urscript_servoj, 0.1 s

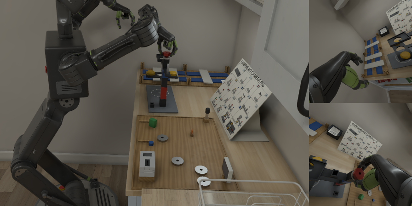R joints 118 6 -93 84 80 -103 99, 506 7 1192, 2 -3 -100, 89 -46 3, 36, tips 14 21 124, 23 72 125, 6 71 125, -10 43 56, -22 42 51. L joints 109 86 -60 122 87 -95 39, 372 378 1247, 17 2 -99, -98 -8 -17, 60, tips 15 -10 124, 24 -84 126, 6 -85 126, -10 -40 66, -21 -39 59. Torso joints 451. Base. Camera 5 -1378 1667, 28 84 -46, 96 -28 5
servoj([2.0655, 0.1091, -1.6296, 1.4583, 1.3937, -1.7898, 1.7307]) # right
rq_move(160) # right
set_thumb([0.014, 0.021, 0.124]) # right
set_index([0.023, 0.072, 0.125]) # right
set_middle([0.006, 0.071, 0.125]) # right
set_ring([-0.010, 0.043, 0.056]) # right
set_little([-0.022, 0.042, 0.051]) # right
servoj([1.8989, 1.5031, -1.0466, 2.1379, 1.5113, -1.6546, 0.6732]) # left
rq_move(96) # left
set_thumb([0.015, -0.010, 0.124]) # left
set_index([0.024, -0.084, 0.126]) # left
set_middle([0.006, -0.085, 0.126]) # left
set_ring([-0.010, -0.040, 0.066]) # left
set_little([-0.021, -0.039, 0.059]) # left
set_torso([0.451])
set_base([0.000, 0.000, 0.0000])

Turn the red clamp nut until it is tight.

servoj([2.0601, 0.1232, -1.6204, 1.4678, 1.3890, -1.7661, 1.6823]) # right
rq_move(143) # right
set_thumb([0.014, 0.017, 0.124]) # right
set_index([0.023, 0.076, 0.125]) # right
set_middle([0.006, 0.075, 0.125]) # right
set_little([-0.021, 0.041, 0.051]) # right
servoj([1.8994, 1.5021, -1.0461, 2.1387, 1.5113, -1.6558, 0.6745]) # left
rq_move(97) # left
set_index([0.024, -0.085, 0.126]) # left
set_base([0.000, 0.000, -0.0001])
